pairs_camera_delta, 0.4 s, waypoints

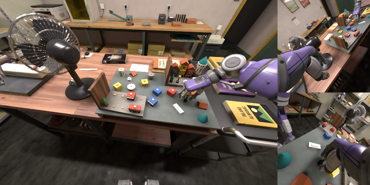R 258 30 497, -3 66 75, -100 -4 0, 31, tips 15 24 124, 23 70 126, 6 70 126, -10 40 66. L -431 -21 262, 0 66 75, -49 66 -58, 29, tips 15 -24 124, 24 -68 125, 6 -70 125, -10 -40 66. Base. Head 0 49. Camera 465, 0 -66 -75

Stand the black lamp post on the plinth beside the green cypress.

R: position x=+0 y=+8 z=+9 rotation rx=+0.1 ry=+0.2 rz=+0.4 grip=-14 thumb thumb_x=+0 thumb_y=+7 thumb_z=+0 index index_x=+0 index_y=-8 index_z=+0 middle middle_x=+0 middle_y=-7 middle_z=+0 ring ring_x=+0 ring_y=+0 ring_z=-1 | L: position x=+0 y=+0 z=+1 grip=+1 thumb thumb_x=+0 thumb_y=+1 thumb_z=+0 index index_x=+0 index_y=+0 index_z=+0 middle middle_x=+0 middle_y=-1 middle_z=+0 ring ring_x=+0 ring_y=+0 ring_z=+0 | base forward=+0 left=-1 turn_left=+0.0
